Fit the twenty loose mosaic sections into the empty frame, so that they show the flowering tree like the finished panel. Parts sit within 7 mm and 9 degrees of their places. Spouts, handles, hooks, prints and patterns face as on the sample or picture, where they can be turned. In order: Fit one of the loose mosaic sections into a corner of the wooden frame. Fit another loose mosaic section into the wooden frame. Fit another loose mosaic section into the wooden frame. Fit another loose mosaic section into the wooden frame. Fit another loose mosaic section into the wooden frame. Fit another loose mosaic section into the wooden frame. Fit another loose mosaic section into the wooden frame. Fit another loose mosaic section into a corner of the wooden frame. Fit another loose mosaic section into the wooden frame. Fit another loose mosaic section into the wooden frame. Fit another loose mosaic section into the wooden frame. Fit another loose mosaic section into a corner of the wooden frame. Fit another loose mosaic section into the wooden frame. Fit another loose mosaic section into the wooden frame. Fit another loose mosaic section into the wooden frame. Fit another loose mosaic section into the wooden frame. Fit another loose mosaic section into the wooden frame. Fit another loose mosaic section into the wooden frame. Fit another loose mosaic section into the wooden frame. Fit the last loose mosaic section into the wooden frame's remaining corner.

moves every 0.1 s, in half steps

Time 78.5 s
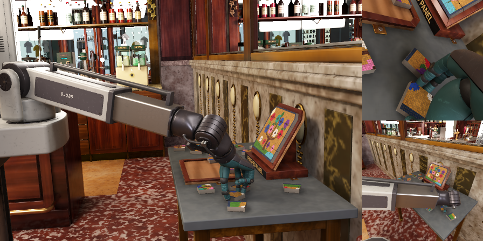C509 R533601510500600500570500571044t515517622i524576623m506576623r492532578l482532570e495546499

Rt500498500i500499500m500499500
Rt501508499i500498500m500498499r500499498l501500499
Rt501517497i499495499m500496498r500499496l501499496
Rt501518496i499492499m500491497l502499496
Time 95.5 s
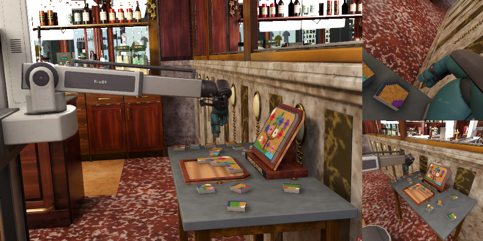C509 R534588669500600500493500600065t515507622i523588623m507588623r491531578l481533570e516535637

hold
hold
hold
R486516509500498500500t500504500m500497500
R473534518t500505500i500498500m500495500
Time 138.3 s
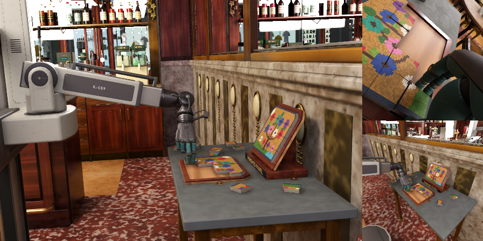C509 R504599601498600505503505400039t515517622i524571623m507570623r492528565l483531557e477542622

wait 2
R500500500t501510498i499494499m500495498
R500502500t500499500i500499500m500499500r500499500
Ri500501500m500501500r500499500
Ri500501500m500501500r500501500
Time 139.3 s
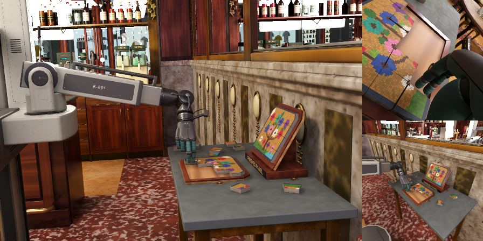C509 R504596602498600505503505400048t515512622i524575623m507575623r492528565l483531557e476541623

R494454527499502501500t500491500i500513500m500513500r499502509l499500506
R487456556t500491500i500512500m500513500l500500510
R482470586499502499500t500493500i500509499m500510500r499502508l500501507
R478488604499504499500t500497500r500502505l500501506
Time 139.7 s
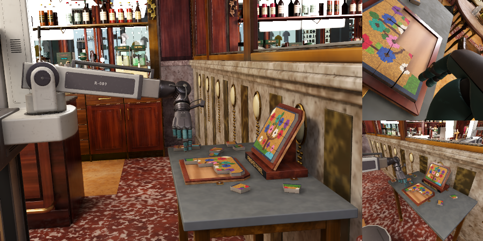C509 R500588616499600503501504400073t515502622i524590623m507590623r491530576l482532566e474534632

R477498612497504500500t500501500r500501503l500501502
R477502612499504501500l500500504
R476502613500504500500
R476502613500504500500l500500502
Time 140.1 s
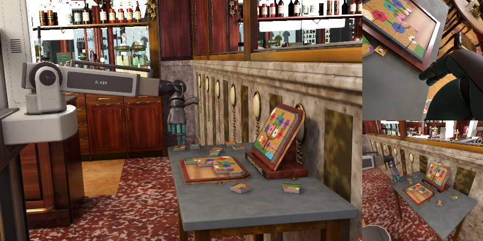C509 R495588640500600501498501400073t515503622i524591623m507592623r491531578l482532570e471534653

R476502613500504500500
R476502610500504500500
R479502600500504500500
R483502587
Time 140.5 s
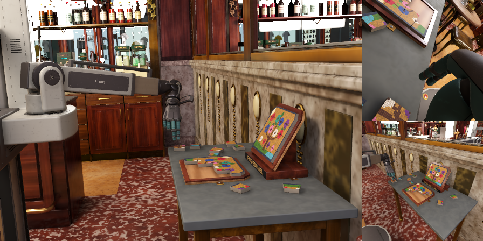C509 R490588660501600500496500400073t515503622i524591623m507592623r491531578l482532570e468535673

R488500567501502501500
R491500546
R495500523
hold
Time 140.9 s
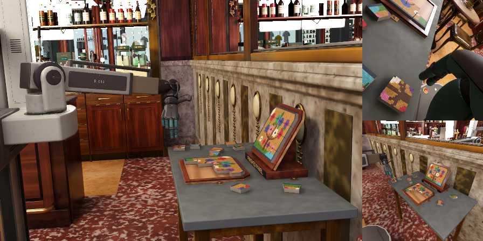C509 R488588671500600500495500400073t515503622i524591623m507592623r491531578l482532570e467535683

hold
hold
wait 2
R503500497
hold
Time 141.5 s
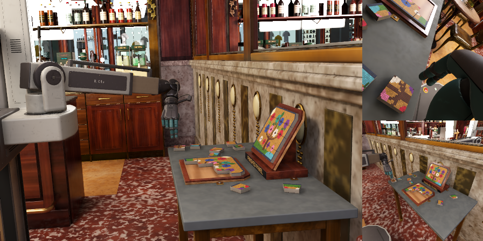C509 R488588671500600501495501400073t515503622i524591623m507592623r491531578l482532570e467535683

R503500497
hold
hold
R516518485t500501500i500498500m500498500
R527536473t500505500i500495500m500495500
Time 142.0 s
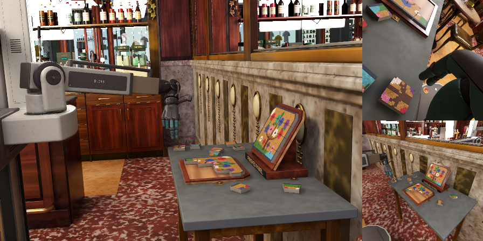C509 R489590669500600501495501400073t515504622i524591623m507592623r491531578l482532570e468536682

R526548475i500494500
R519552482t500504500i500493500m500495500
R509540490t500503500i500492500m500495500
R504524496500498500500i500492500m500495500
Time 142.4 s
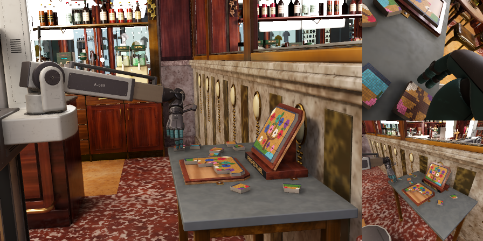C509 R493600666500600501495501400060t515509622i524582623m507586623r491531578l482532570e471544679

Rt500502500i500493500m500495500
Rt500503500i500498500m500495500
Rt500504500i500501500m500495500
Rt500504500m500495500
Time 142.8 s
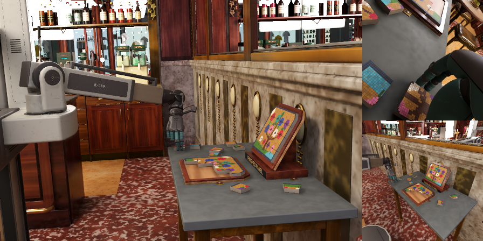C509 R493601666500600500496500400051t515512622i524577623m507579623r491531578l482532570e471545679

Rt500505500m500495500
Rt499500500m500498500
R501502499t500506499i499496500m499497499r500500499
Rt501514498i499493500m499493498r500499496l501500497
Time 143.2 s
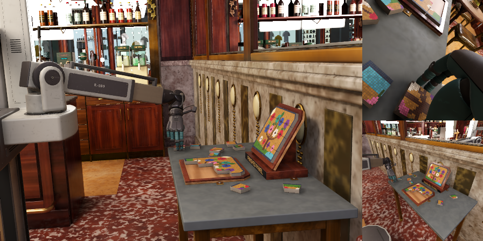C509 R493601666500600501496500400049t515513622i524578623m507577623r491531578l482532570e471545679

Rt501520496i499490499m499491497l502499496
Rm500491498r500499496
Rt501519496i499490499m500489498r500499496l501499496
Rr500499496l501499496
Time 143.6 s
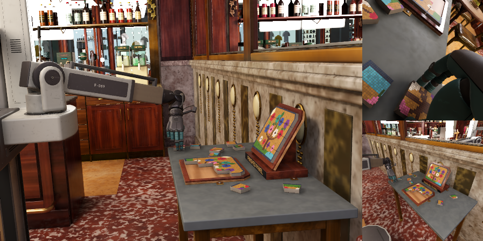C509 R493601666500600500496500400046t515515622i523576623m506576623r492530574l483531565e471545679

Rr500499496
Rr500499496l501500496
R501496499r500499496l501500497
R501480499
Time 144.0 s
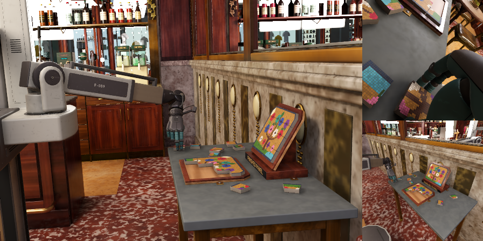C509 R493601666500600500496500400046t515515622i523576623m506576623r492529570l484530560e471545679

R504464490m500490497r500499496l500500498
R512460460
R520464427504498501500
R528476401507496501500r500500497l500501499
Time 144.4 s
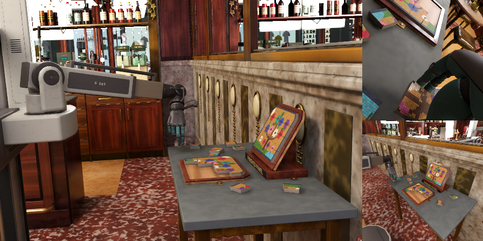C509 R495593658500600502496502400046t515515622i523576623m506576623r492528567l483530558e473538671

R531490385507496498500
R534498379507496498500
R535500378506496500500
R535500378506496500500r500501498
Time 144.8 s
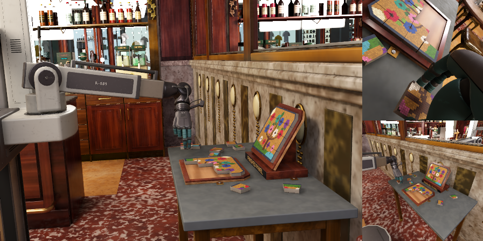C509 R502592633499600508500508400046t515515622i523576623m506576623r492528565l483531557e476536648

R535500378506496500500
R534500379507496498500
R534500379507496498500
R535500378506496500500
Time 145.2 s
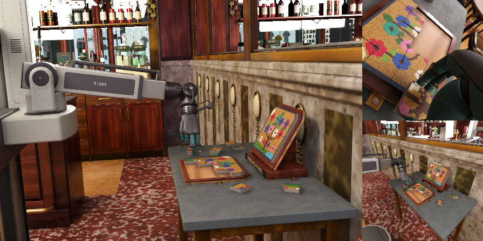C509 R508592611499599513502513401046t515515622i523576623m506576623r492529564l483531557e481535624

R534502379506496500500
R531504391506498500500
R526506405504498498500
R522506428503498497500
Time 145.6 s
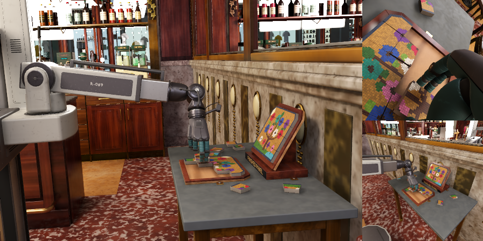C509 R515593585499598518505518402046t515515622i523576623m506576623r492529564l483531557e487535603

R516504450501498499500
R507502474
R504500493
hold
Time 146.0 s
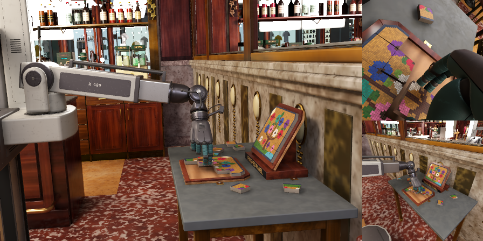C509 R517593578499598519506519402046t515515622i523576623m506576623r492529564l483531557e488535597

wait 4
R500500500
hold
R501500501
hold
hold
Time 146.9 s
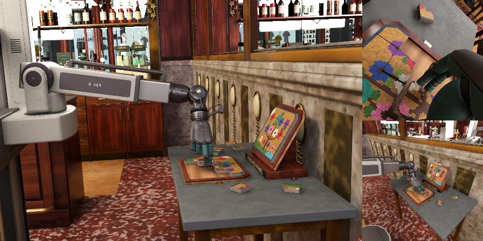C509 R517593578499598519506519402046t515515622i523576623m506576623r492529564l483531557e488535597

R500512500501500501500
R500522500500500503500
R501520499
R503514500
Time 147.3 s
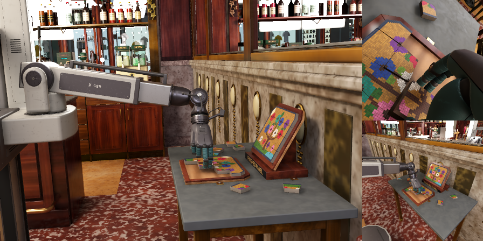C509 R517597578498598519506519402046t515515622i523576623m506576623r492529564l483531557e489538597

R503508503
R504504504
R504502504t500519496i500491499
hold
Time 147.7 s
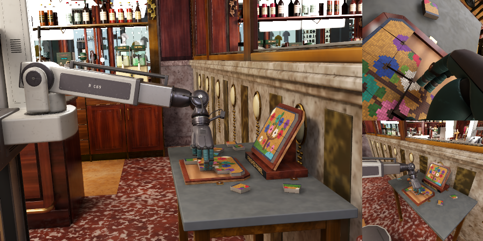C509 R518598579498598519505519402046t515515622i523576623m506576623r492529564l483531557e489539598

hold
hold
R500500500501502501500t500510499i499495500m500495499
Rt501500500i499500500m500499500r500499500
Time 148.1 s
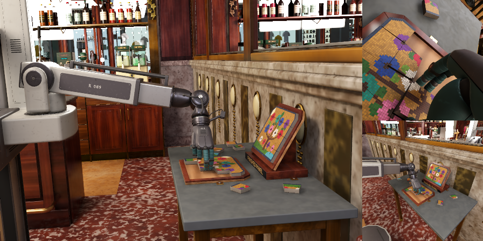C509 R518598579498598519505519402046t514515622i524576623m507577623r492529564l483531557e490539598

R501500501501502501500t500499500i500501500m500501500r500501500
Rr500500499
Rt500499500i500501500m500501500r500500499
R501496499i500501500m500501500
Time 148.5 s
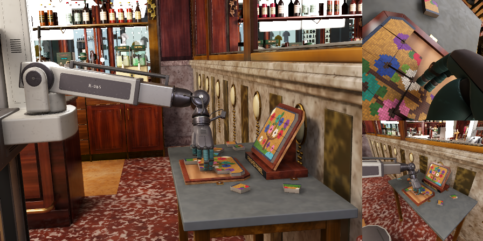C509 R518598579497598520504520402050t514513622i524578623m507578623r493529564l483531557e490539598

R501480499t500495500i500505500m500505500r500500501l500500501
R504464493499504501500t500493500i500508500m500509500r499501505l499501504
R517458467494520503500t500496500r499501506l500500506
R532460438490536505500m500504500l500500510
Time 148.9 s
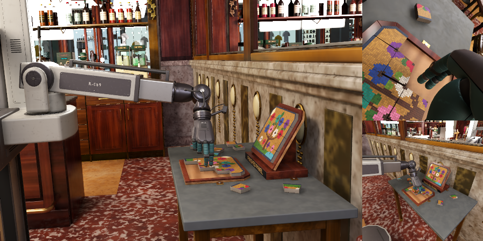C509 R519592576498598518498518402063t514507622i524585623m507586623r492529568l482532560e493534596

R545476411489550506500i500502500r500502508l500500506
R551492395486558506500r500502507
R555500388486562506500t501500500r500501503l500501502
R554500390485562505500r499501502l500501505
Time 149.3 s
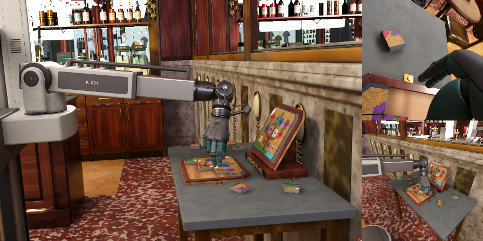C509 R529588555499599510458509410064t514508622i524587623m507587623r492531576l482532566e514533581

R547500400486558504500
R541502413487550502500l500501502
R532502435492538500500l500500502
R523500456493526499500
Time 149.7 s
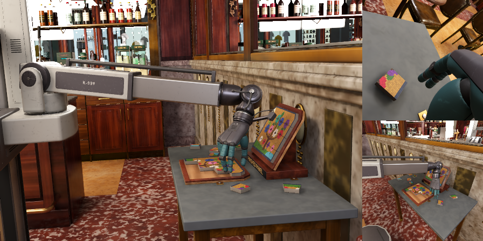C509 R538589536500600502428501431064t515508622i524587623m507587623r491532578l482532569e532536564

R512498478
hold
R500500500500500500500
hold
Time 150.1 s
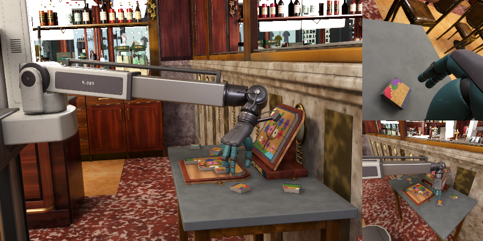C509 R540588533500600500424500435064t515508622i524587623m507587623r491532578l482532570e535536561

R500504497t500502500i500499500m500498500
R500518482500502500500t500506500i500495500m500495500
R498534466500504500500
R498548466500504500500i500496500m500495500
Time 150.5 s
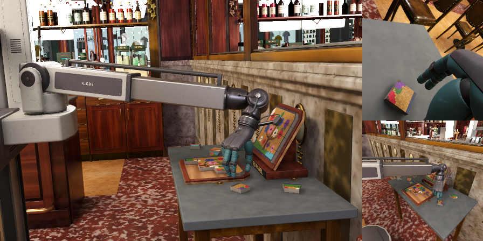C509 R539592530500600500423501436056t515512622i524583623m507583623r491532578l482532570e535539557

R499552475500504500500i500496500m500495500
R501540487i500496500m500495500
R500524497t500502500i500496500m500494500
Rt500503500i500495500m500494500
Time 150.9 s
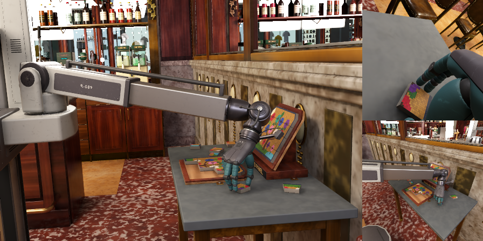C509 R539601526500600501422501438048t515514622i524579623m507577623r491532578l482532570e536547554

R500502500t500504500i500495500m500494500
Ri500495500m500494500
Rt500503500i500494500m500494500
Rt500499500i500494500m500499500
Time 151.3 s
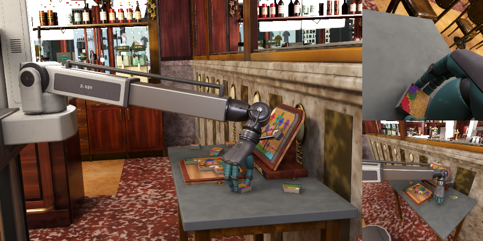C509 R539601526500600500422501438039t515517622i524572623m507571623r491532578l482532570e535547554

R501500501i500494500
Rt500505499i500498500m500497499
Rt501514497i499496499m500493498r500499497l501500498
Rt501520495i499493498m499490497r501499496l502499496
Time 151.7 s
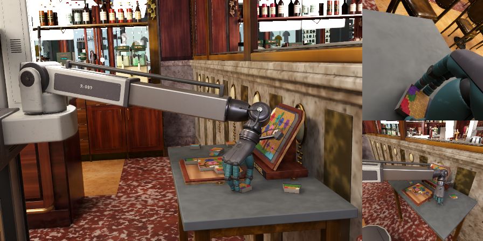C509 R539601526500600500422501438038t515517622i524570623m507569623r491532578l482532570e536547554

Rt502521495i499491498m499489497
Ri499490498r500499496l502500496
Rm500489496r500499496l502500496
Rr500499496
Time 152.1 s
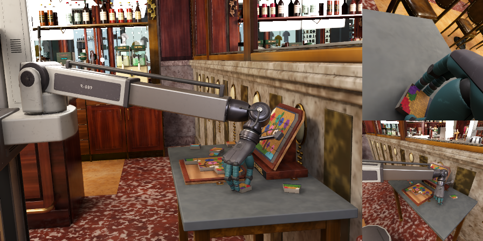C509 R539601526500600500422501438036t516518622i524569623m506569623r492530573l483531564e536547554

Rr500499496l501499496
R500496500t501520495r500499496l500499496
R499480501500498500500
R499464504500492500500r500499496l500500498
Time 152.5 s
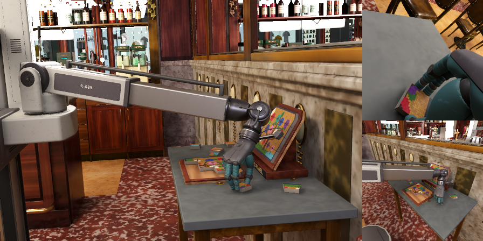C509 R539600526500600501422501437036t516518622i524569623m507569623r492529569l483530560e535545554

R498462511499474499500
R494470519498456496500r500500496l500501498
R491480527498442493500
R490486529498436493500r500500496
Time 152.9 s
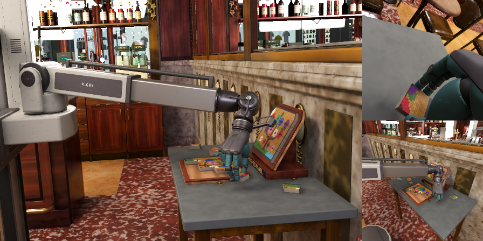C509 R538593529502600500439502421036t516518622i524569623m507569623r492529566l483531558e526539562

R490490529497432494500
R492494530495432493500
R492498530495432493500
R490500529495432493500
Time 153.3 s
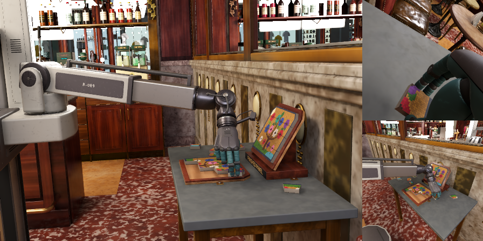C509 R536592536507600500491501400036t516518622i524569623m507569623r492529564l483531557e508538570

R490500529494432492500
R490500529494432492500
R490500529493434493500
R490502529493434493500
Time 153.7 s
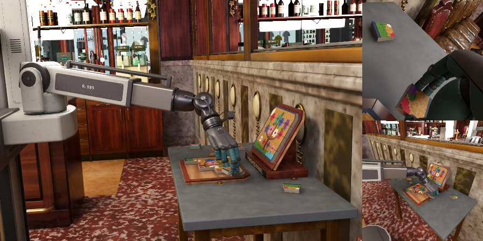C509 R534592542511599500540495408036t516518622i524569623m507569623r492529564l483531557e491539573

R490502529491432492500
R490502529491432492500
R490504529491432492500
R490506526490434493500
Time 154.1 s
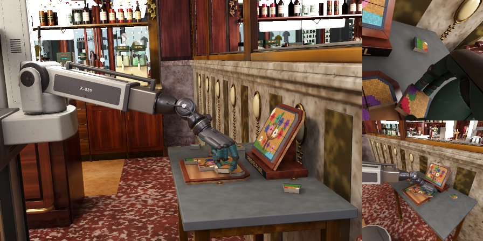C509 R532592549516599500579487440036t516518622i524569623m507569623r492529564l483531557e477542570

R490506526490434493500
R491504527490434493500
R494502524490440493500
R494502522490448493500
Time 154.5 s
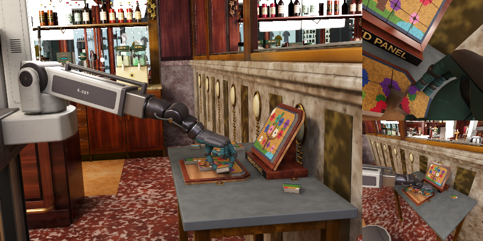C509 R530593555521598499596479484036t516518622i524569623m507569623r492529564l483531557e470544565

R497502516493460496500
R498500511497472497500
R500500506499484499500
hold
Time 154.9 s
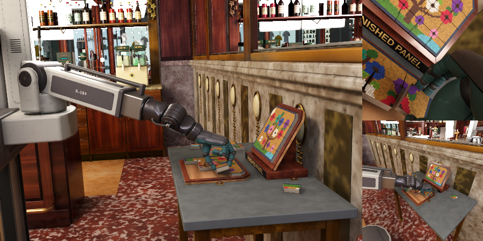C509 R529593557523597499597477506036t516518622i524569623m507569623r492529564l483531557e469544562

hold
R501512501
R501524501500502500500
R503524500
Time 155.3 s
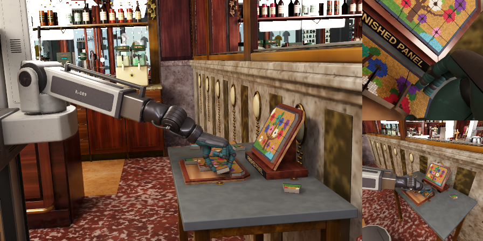C509 R529595557523597499597477506036t516518622i524569623m507569623r492529564l483531557e469547562

R504516501
R507508501
R507504501
hold
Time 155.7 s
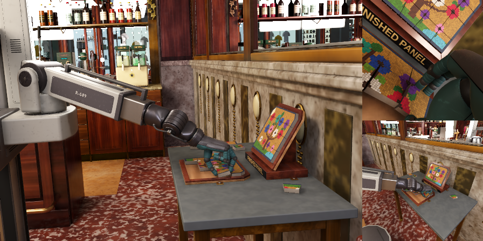C509 R530598558523597499597477506036t516518622i524569623m507569623r492529564l483531557e470549562

hold
R501500501
hold
Rt500515497i499493499m499492497
R504500501t500505499i500498499m500497499r500500499
Rt500499500i500501500m500501500r500500499
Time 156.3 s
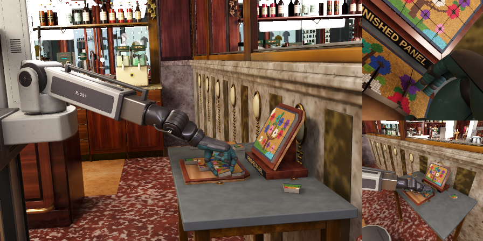C509 R531598558523597499597477506037t515517622i524570623m507569623r492529564l483531557e471549562

R504500501r499500500
Ri500501500m500501500r499500500
Rt500499500i500501500m500501500r500500499
R501498499t500498500i500503500m500503500r500500499
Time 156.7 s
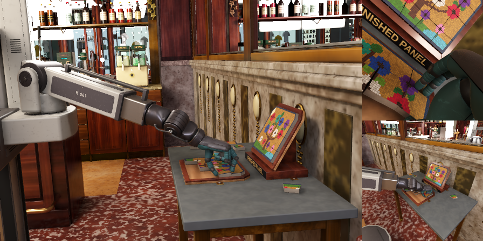C509 R531598558523597499597477506040t515515622i524571623m507571623r492529565l483531557e471549562

R501482499t500494500i500508500m500508500r500500503l500500504
R506466497501502501500t500492500i500512500m500513500r500501507l500500505
R524460479503506503500t500491500i500513500m500514500r500501505l500501510
R546462458503510506500t500493500i500510500m500511500r500500503l500500505
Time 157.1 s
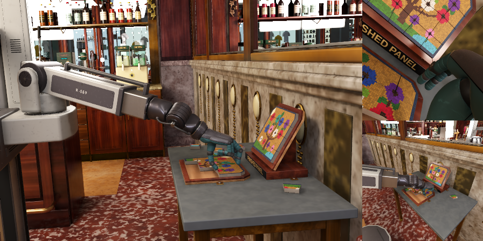C509 R533592556523597500597477504060t515508622i524583623m507583623r492529570l483531562e473544561

R565474437503516511500t500497500i500506500r499502506l499501505
R576488425504520514500r499502506l500501504
R581498422502522513500t500502500
R581500422502522513500l500501502
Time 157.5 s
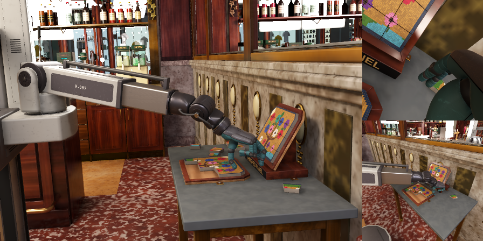C509 R548589541514599500599487490069t515505622i524589623m507589623r491531577l482532568e491539551

R581500422502522513500r500500501l500501502
R580500424502522513500
R573502431501520511500
R564500439499516510500l500500501
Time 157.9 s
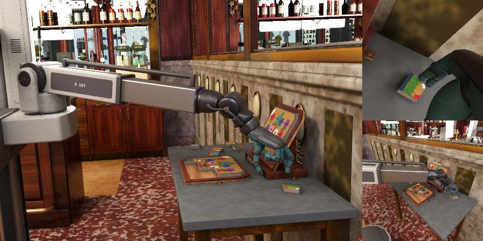C509 R566589523503600501596497473067t515506622i524589623m507589623r491531578l482533569e512537539

R547500454499512507500
R532500470499510504500
R516500485l500500501
hold
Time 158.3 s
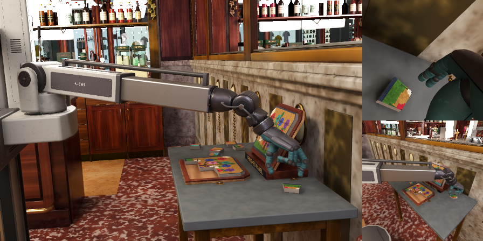C509 R572589518500600501595500468067t515506622i524589623m507589623r491531578l482533570e522536534

hold
hold
R501500501
R504504504t500502500i500499500m500499500
R516518512t500505500i500495500m500495500
